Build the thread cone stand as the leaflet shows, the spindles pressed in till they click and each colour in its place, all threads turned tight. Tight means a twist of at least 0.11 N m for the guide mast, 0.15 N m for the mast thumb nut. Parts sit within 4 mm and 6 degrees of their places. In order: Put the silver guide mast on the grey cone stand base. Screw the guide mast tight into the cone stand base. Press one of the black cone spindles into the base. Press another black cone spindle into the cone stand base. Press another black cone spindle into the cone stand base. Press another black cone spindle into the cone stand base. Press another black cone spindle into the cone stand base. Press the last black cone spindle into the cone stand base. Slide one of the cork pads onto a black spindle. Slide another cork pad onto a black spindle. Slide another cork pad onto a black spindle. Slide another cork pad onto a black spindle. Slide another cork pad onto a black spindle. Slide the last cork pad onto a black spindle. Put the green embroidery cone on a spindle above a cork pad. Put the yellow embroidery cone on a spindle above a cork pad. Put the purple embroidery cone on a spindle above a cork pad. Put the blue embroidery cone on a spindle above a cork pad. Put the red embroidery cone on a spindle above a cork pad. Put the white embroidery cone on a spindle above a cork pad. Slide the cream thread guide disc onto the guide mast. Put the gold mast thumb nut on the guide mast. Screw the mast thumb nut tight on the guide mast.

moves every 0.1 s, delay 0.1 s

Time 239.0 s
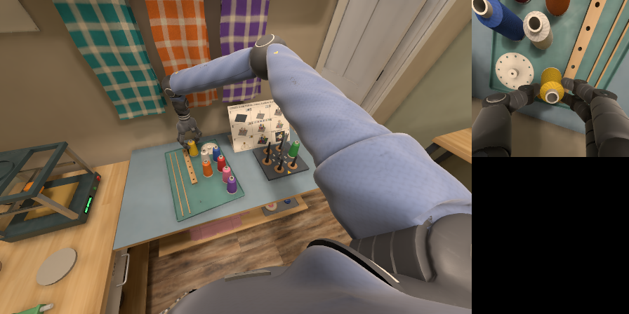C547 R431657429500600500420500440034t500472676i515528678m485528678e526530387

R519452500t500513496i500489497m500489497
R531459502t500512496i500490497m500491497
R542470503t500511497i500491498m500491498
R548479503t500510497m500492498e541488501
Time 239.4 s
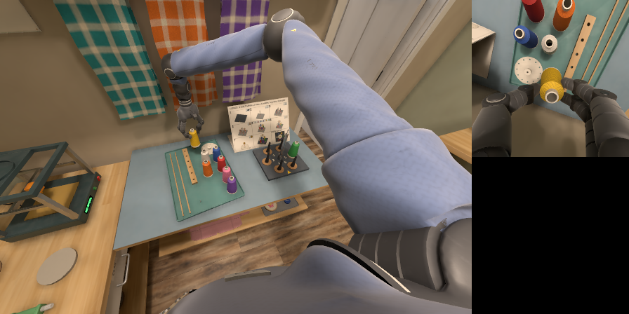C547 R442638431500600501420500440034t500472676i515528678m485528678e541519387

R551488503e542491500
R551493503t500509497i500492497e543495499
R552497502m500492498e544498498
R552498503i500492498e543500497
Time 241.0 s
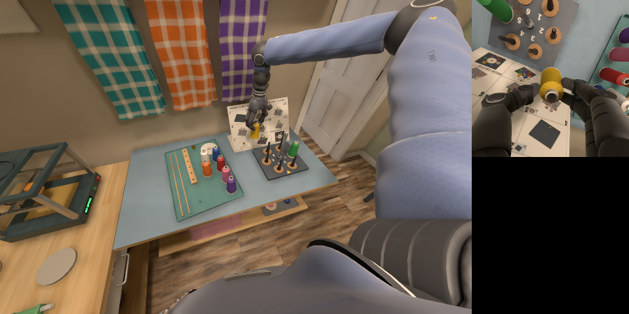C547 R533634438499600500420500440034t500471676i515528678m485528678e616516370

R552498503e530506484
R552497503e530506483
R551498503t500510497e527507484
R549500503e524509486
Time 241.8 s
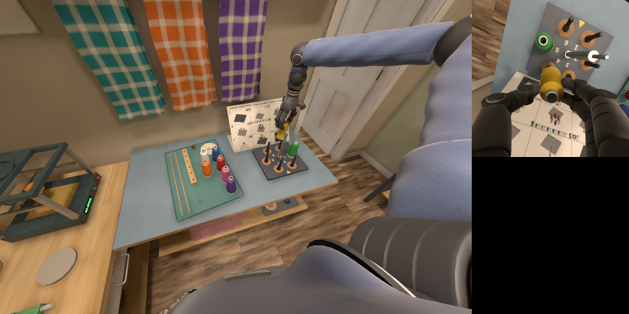C547 R571637441500600500420500440034t500471676i515528678m485528678e636520358

R499497499500500500500
hold
hold
R499516498
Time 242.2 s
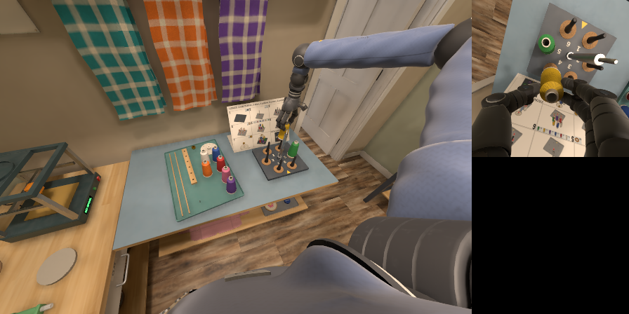C547 R572637441500600500420500440034t500471676i515528678m485528678e636520358

R499534498
R500544499e494521510
R499542499e494519509
R499533498
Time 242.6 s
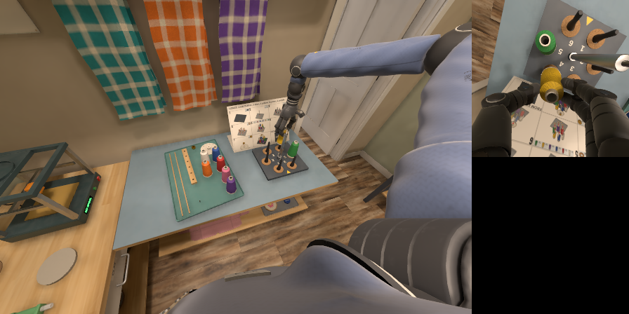C547 R572653441500600499420500440034t500471676i515528678m485528678e634528361

R500522497t500508498i500494498m500494498
R500509498t500503499i500498499m500498499e502513501
Rt500499500i500501500m500501500
Rt500498500i500502500m500502500
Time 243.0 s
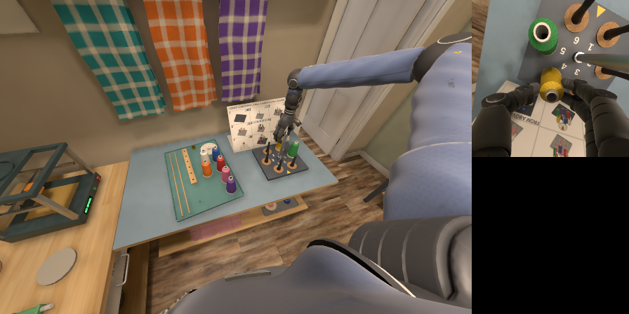C547 R572661441500600500420500440036t500470676i515529678m485530678e634532362

Rt500497500i500503500m500503500
Rt500497500i500503500m500503500
Ri500503500m500502500
hold
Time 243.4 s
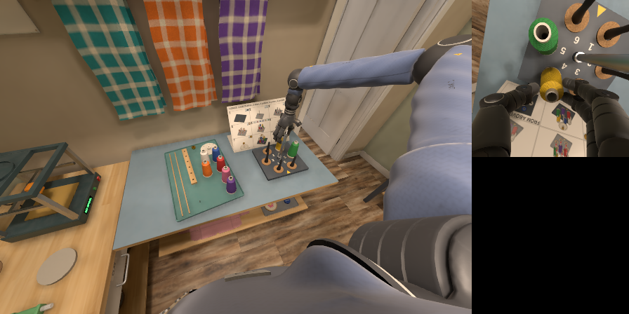C547 R572661441500600500420500440043t500467676i515532678m485533678e634532362

Rt500499500i500501500
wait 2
R497480498
R493462496
R479457492
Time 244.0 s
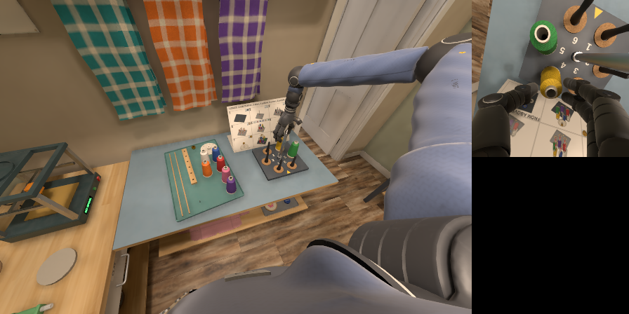C547 R571654440499600500420500440044t500466676i515533678m485533678e635529360

R465464488t500496500i500503500m500504500e484483508
R453479486
R448493482i500503500
R450501475
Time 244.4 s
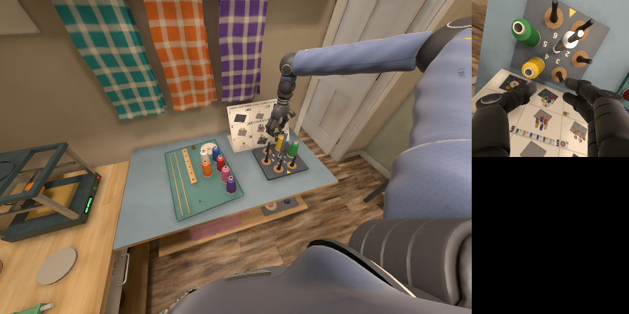C547 R552644435500600500420500440051t500462676i515536678m485536678e628524365

R454502469e481500512
R458501463e485499509
R459501459e487500508
R462502456
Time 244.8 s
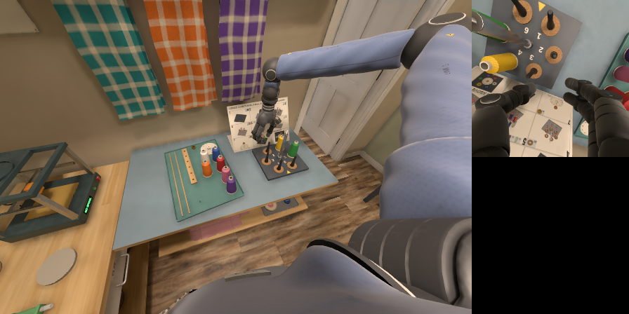C547 R533646420500600500420500440052t500462676i515536678m485537678e622523369

R464502456
R465502455499500500500
R466502454e484500509
R466502453e480500510
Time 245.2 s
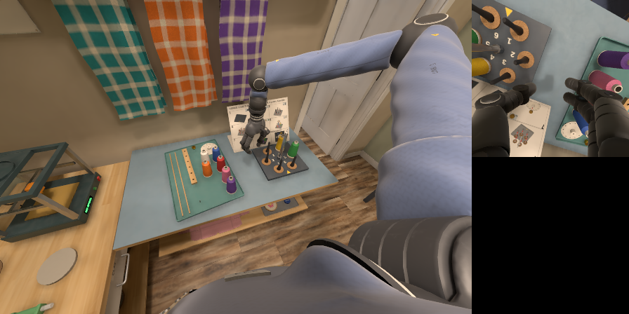C547 R518647401500600500420500440052t500462676i515536678m485537678e615523373

R467502453e480501510
R467502454e477502511
R467503454e473502512
R466503454
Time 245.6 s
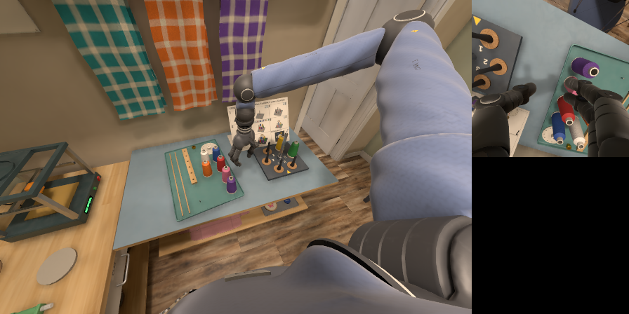C547 R504649381500600500420500440052t500462676i515537678m485537678e603522378

R468505456
R475509464
R482512475
R491509487
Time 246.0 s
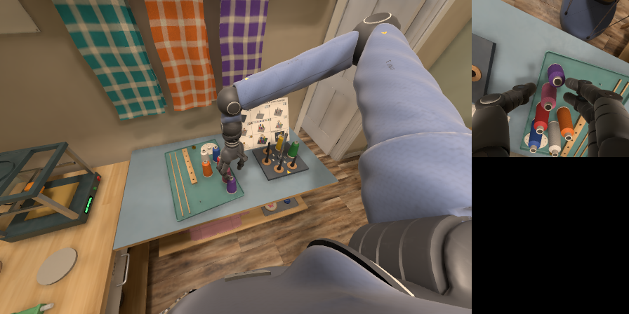C547 R493653366500600500420500440052t500462676i515537678m485537678e591525384

hold
hold
hold
R499515499e498509502
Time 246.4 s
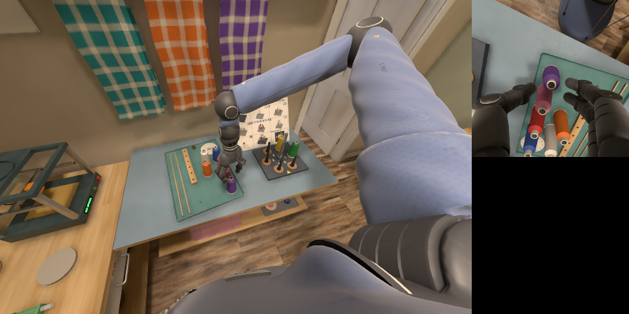C547 R493654365500600500420499440052t500462676i515537678m485537678e590526384

R499530499
R499531499
R500522500
R500511499
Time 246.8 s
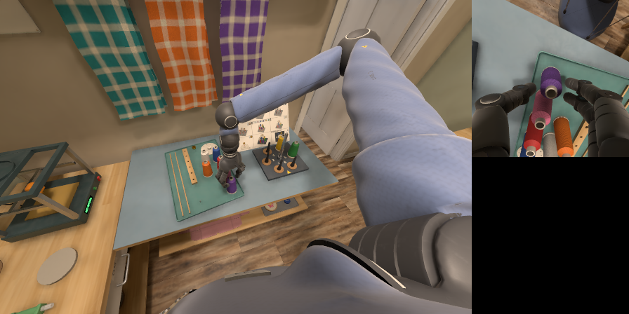C547 R493666365500600499420499440052t500462676i515537678m485537678e588534386

R500503498501500500500
hold
Rt500504500i500495500m500496500
Rt500505500m500495500
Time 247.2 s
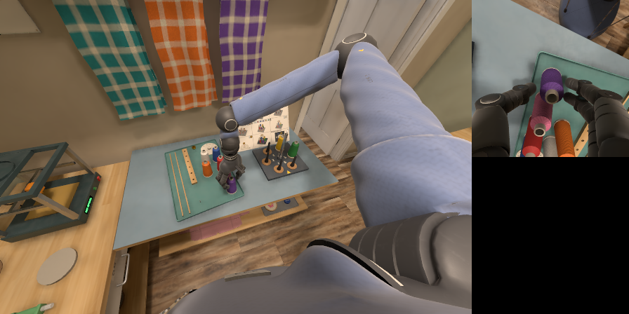C547 R493667365500600500420500440050t500463676i515536678m485536678e587535386

Ri500495500m500495500
Rt500505500i500495500m500495500
Rt500505500i500495500m500495500
Rt500502500i500498500m500498500
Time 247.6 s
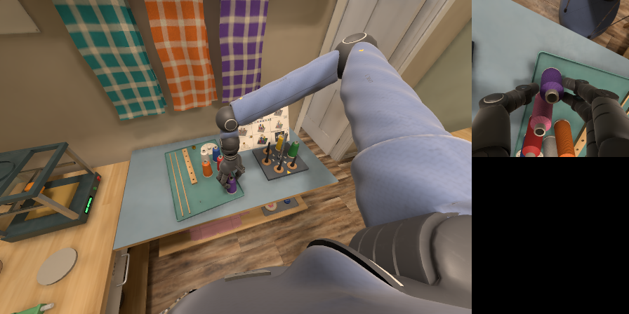C547 R493667365500600500420500440037t500470676i515529678m485529678e587535386

Rt500508497i500493497m500494498
Rt500513496i500489497m500491497
R500496499t500512496i500490497
R504482501t500512496i500490497m500491497
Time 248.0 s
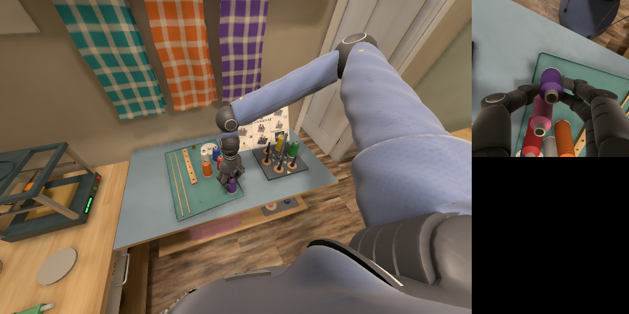C547 R493667365500600500420500440034t500472676i515528678m485528677e587535386

R511467503e521479491
R525464509t500514496i500487497m500488498e537478485
R538469515t500516495i500486496m500488497e550483479
R547475518e556490475
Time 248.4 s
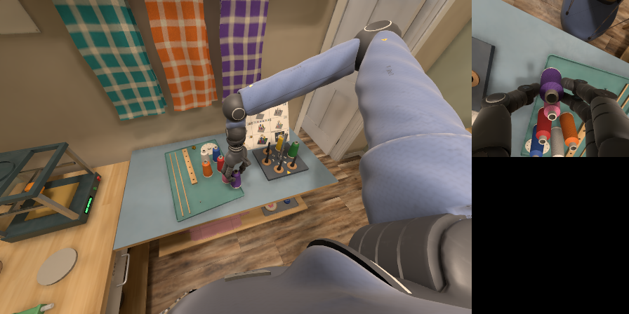C547 R503654370500600500420500440033t500472676i515528678m485527678e602526380

R549479520t500515496i500487497e556494473
R548481521t500513496i500488497m500490497e553496472
R548483520i500489497e551498470
R548482519t500511497i500490498m500491498e548500469
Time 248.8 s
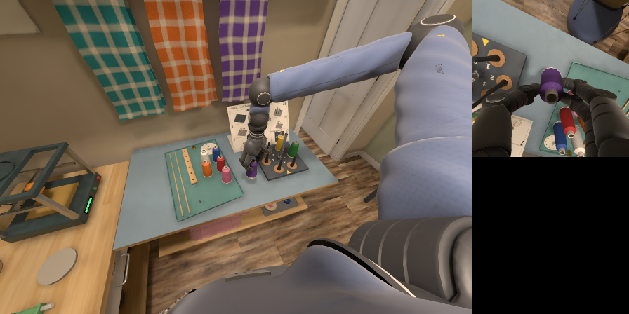C547 R524646379499600500420499440033t500472676i515528678m485527678e625523367

R548482519500500499500t500510497i500491498m500492498e545503469
R549481520m500493498e543504468
R548482520t500509497i500492497e538504469
R548482520t500508498i500493498m500494499e534505470
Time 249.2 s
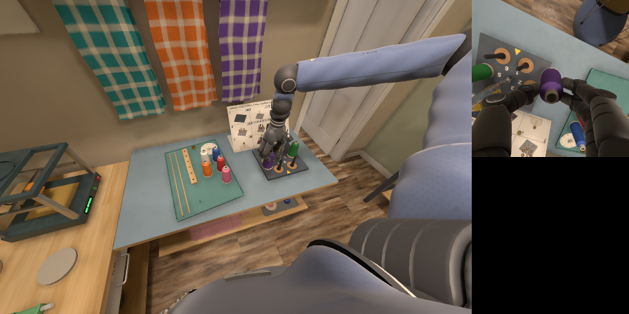C547 R546638388499600500420499440033t500471676i515528678m485527678e644524353

R549482520e533507470
R548483520e529508472
R548485520t500508498m500494498e526509474
R549491521500500499500t500507498i500494498m500495498e522511477
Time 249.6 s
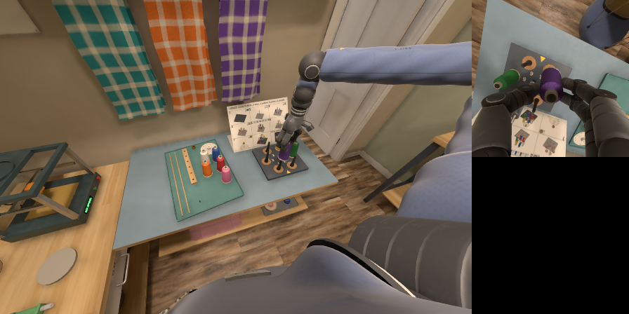C547 R570632398499600500420499440034t500471676i515528678m485527678e657528340

R546499520e519511480
R533510514
R519517508t500508498
R507513503t500509497i500493498m500494498
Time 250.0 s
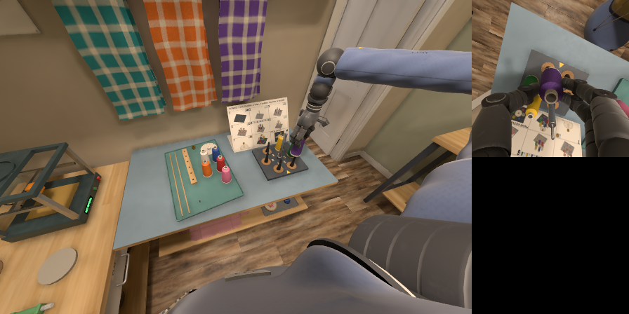C547 R583636404499600499420499440034t500471676i515528678m485527678e662532334

R501503500i500492498
Rt500510497m500493498
Ri500491498m500492498
Rt500510497
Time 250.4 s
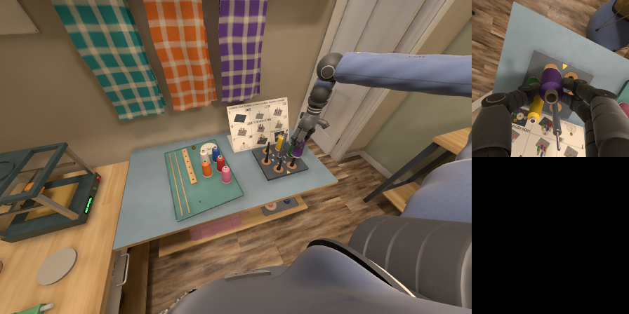C547 R584637404500600500420500440034t500471676i515528678m485527678e662533334

hold
R499508498
R499525498
R500539498e499510504
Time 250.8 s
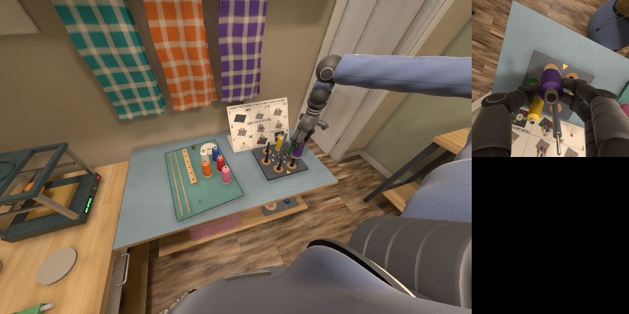C547 R583645404500600499420500440033t500471676i515528678m485527678e662534335

R500544499e498511505
R499539499e498512505
R499528498e498510504
R499515498t500505499i500496499m500497499e499505502
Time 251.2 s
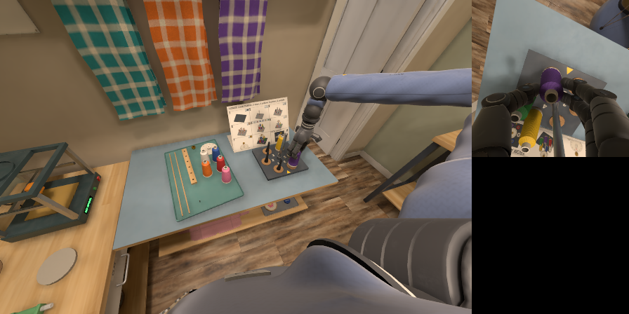C547 R583660404500600499420500440033t500471676i515528678m485527678e660538338

R500505498t500501500i500499500m500499500
Rt500498500i500501500m500501500
Rt500497500i500503500m500503500
Rt500496500i500504500m500504500
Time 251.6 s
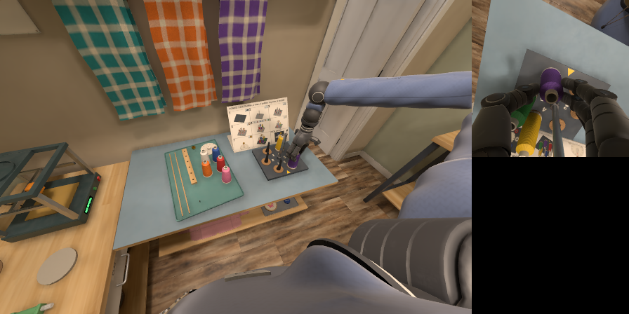C547 R584662404500600500420500440037t500469676i515529678m485529678e660538338

R499499499
Rt500499500
Rt500499500
hold
Rm500501500
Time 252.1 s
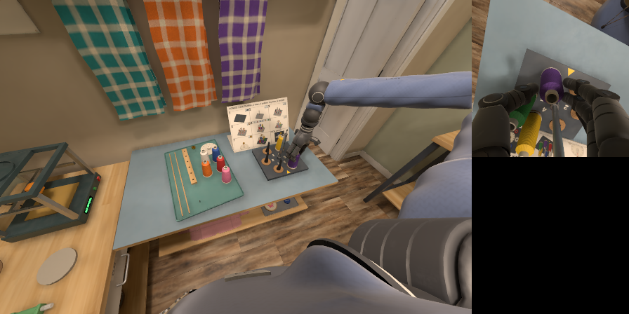C547 R584662404500600500420500440044t500466676i515533678m485533678e660538338

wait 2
R498480498
R494462496500501500500
R481458492500504500500
R467464488500508500500t500496500i500504500m500504500e488483511
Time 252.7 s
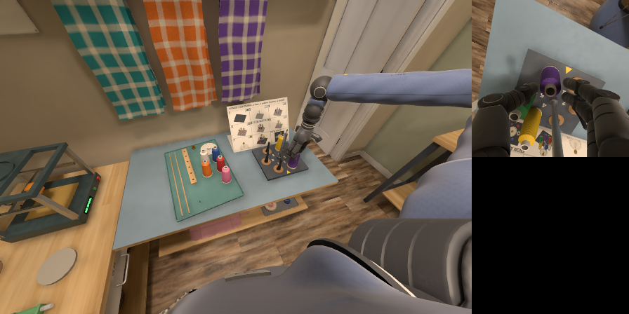C547 R582652403500600500419500441044t500466676i515533678m485533678e660536337

R455477486500512499500
R448489486500515499500m500503500
R446498489499517500500
R446499495499517501500e466491532
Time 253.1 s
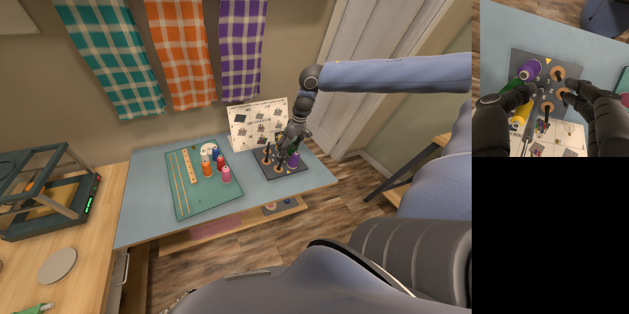C547 R562644398501600501409501458051t500462676i515536678m485536678e650529348

R446500500500517501500e461489533
R446499504500517501500
R445499508500517501500
R446499511500517500500
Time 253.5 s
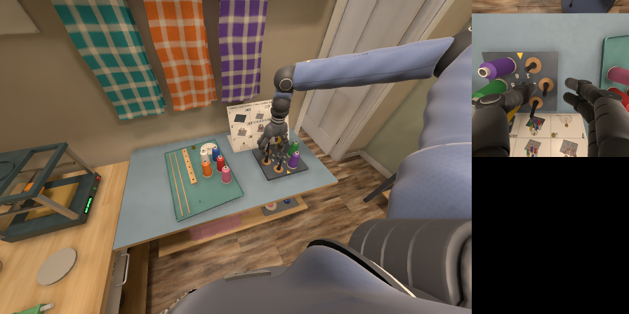C547 R536645399500600500401500486052t500462676i515536678m485536678e631525363

R447500514500517500500e454498529
R447500515501516501500e456498525
R447499515501516501500e456500523
R448499515501517501500e453503522
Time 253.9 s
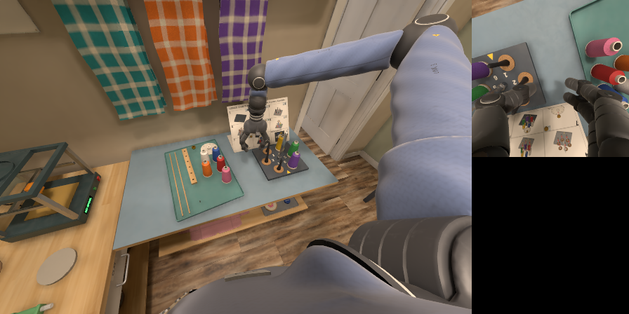C547 R516645405500600500400500508052t500462676i515536678m485536678e610523375

R448500515501517501500e453504520
R447499515501517501500e452503518
R448499515501517500500e449491514
R448501516501516500500e446494513
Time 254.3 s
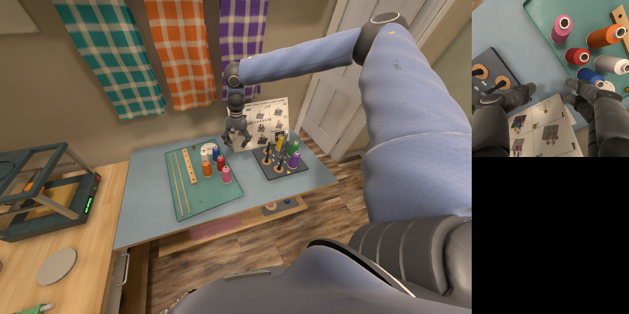C547 R493646413500600499406500534052t500462676i515536678m485537678e587522383

R448504516501516501500e449505512
R451509514501514501500e453514511
R464515510501508501500e465516508
R478518506501503501500
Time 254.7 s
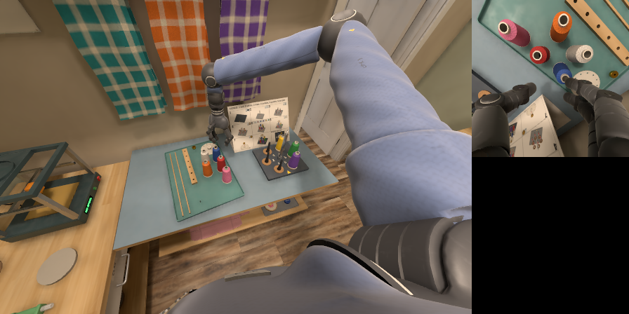C547 R472649420500600499416501554052t500462676i515536678m485537678e567525388

R491512502
hold
hold
hold
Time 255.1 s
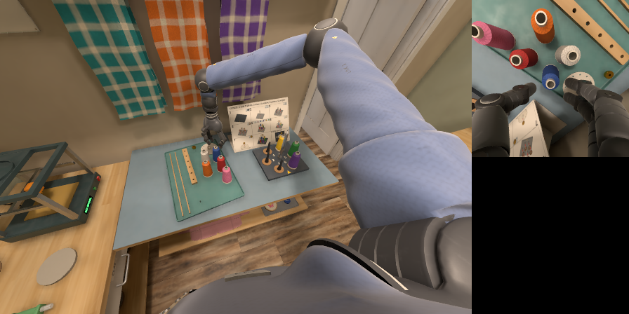C547 R469654421500600500416500555052t500462676i515536678m485537678e565527389

hold
R499516499
R500531498
R500532498e495519503
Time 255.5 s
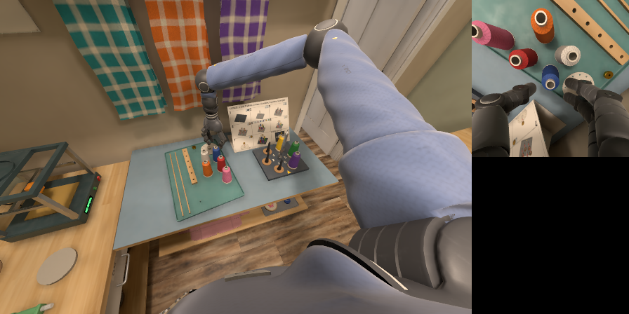C547 R469659421500600500416500555052t500462676i515537678m485537678e564532390

R499522498e496513502
R499511498
hold
hold
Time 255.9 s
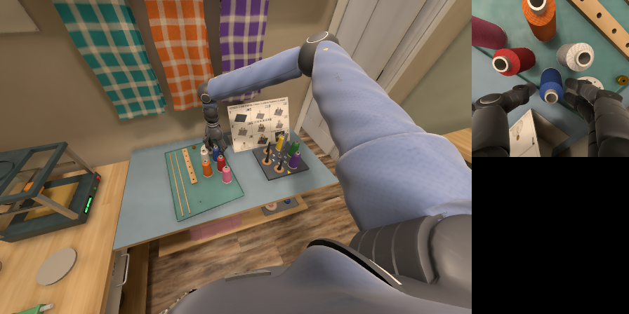C547 R469667420500600500416500555052t500462676i515537678m485537678e563535390

Rt500504500i500495500m500496500
Rt500505500i500494500m500495500
R500499499i500494500
Rt500505500i500494500m500495500
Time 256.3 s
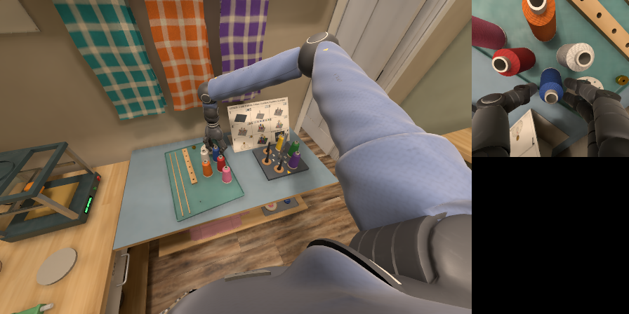C547 R469667421500600500416500555044t500466676i515532678m485533678e563535390

Rt500505500m500495500
Rt500501500i500499499m500499500
Rt500508498i500493498m500495499
Rt500516495i500486496m500489497
